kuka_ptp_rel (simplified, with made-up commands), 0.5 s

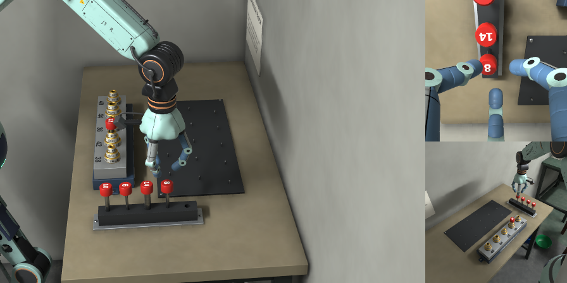R joints 7 36 84 1 54 -90, 554 -68 136, -1 0 -100, 14 99 0, 36, tips 0 -26 146, 23 13 146, -23 13 146. Torso joints 292. Base. Camera 1002 -1280 1028, -22 81 -54, 96 27 1

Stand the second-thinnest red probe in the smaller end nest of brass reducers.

PTP_REL {A1 0.66, A2 2.50, A3 -2.38, A4 0.10, A5 -0.09, A6 -0.72}
GRIP(36.3)
